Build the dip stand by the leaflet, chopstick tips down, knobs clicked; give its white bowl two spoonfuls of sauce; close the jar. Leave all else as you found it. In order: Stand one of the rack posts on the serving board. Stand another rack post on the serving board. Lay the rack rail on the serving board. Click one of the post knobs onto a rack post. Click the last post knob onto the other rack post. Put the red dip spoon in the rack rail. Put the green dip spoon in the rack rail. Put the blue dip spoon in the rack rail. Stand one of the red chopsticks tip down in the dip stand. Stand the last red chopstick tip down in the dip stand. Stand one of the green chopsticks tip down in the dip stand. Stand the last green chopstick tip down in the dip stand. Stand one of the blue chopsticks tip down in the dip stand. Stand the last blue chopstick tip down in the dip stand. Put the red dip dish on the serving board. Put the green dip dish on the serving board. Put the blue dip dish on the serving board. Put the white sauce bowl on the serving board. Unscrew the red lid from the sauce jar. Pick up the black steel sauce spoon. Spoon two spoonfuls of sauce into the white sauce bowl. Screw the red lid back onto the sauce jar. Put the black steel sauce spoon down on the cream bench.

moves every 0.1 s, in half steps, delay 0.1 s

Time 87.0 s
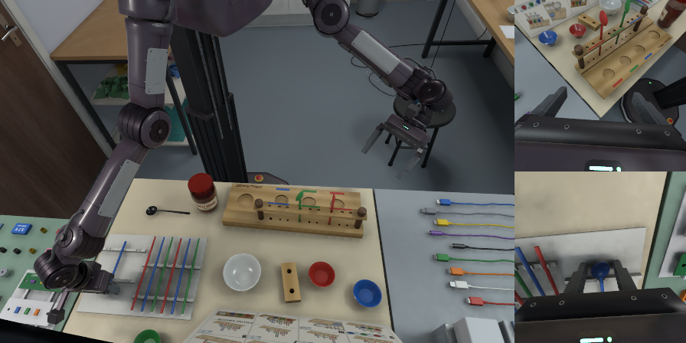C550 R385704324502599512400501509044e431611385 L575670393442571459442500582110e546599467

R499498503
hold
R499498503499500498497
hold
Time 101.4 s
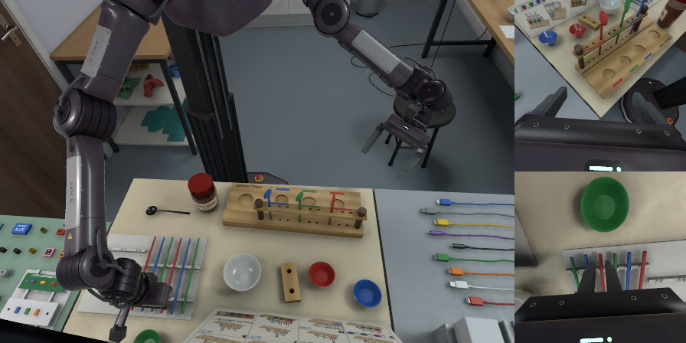C550 R426698311501600507400501509016e412592371 L576670393442571459442500582110e546598467

R499528506
R499516506
hold
hold
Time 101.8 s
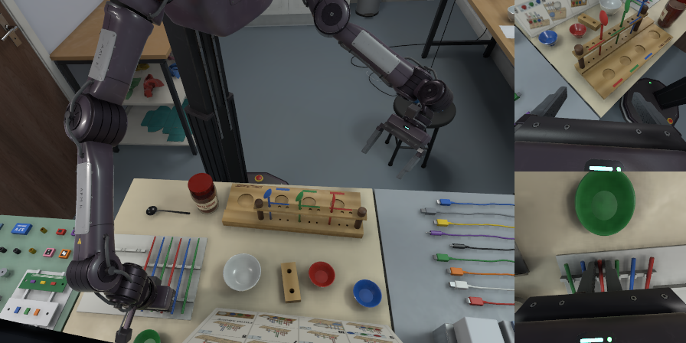C550 R426704312501600507400501509016e416594370 L576670393442571459442500582110e546598467

hold
R499498503501500502484
hold
hold
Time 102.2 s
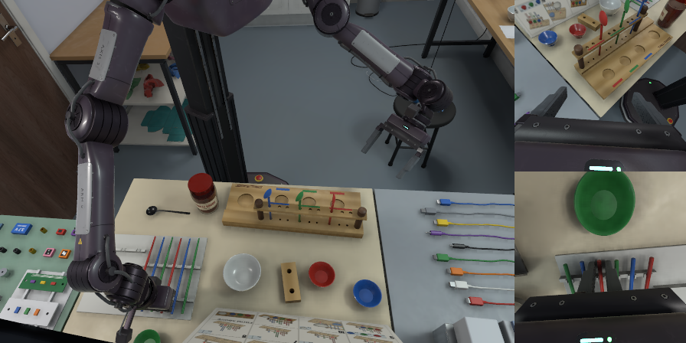C550 R426704312501600508400500509015e417594370 L575670393442571459442500582110e546598467

hold
hold
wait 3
R501476504
R504456502497498499500
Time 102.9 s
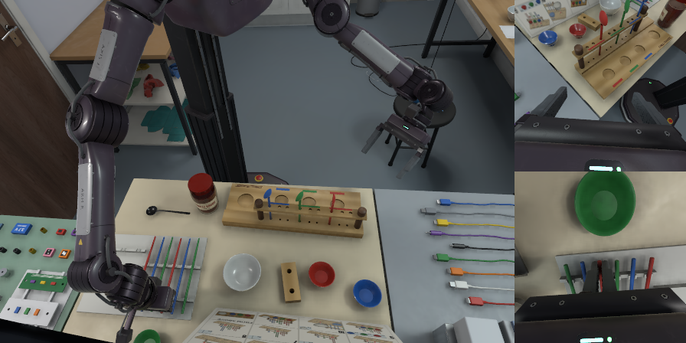C550 R426704312500600508400500509005e417594369 L576670393442571459442500582110e546598467

R520448501491490497500
R539448501484482494500
R554448498479476494500
R560450496477472494500
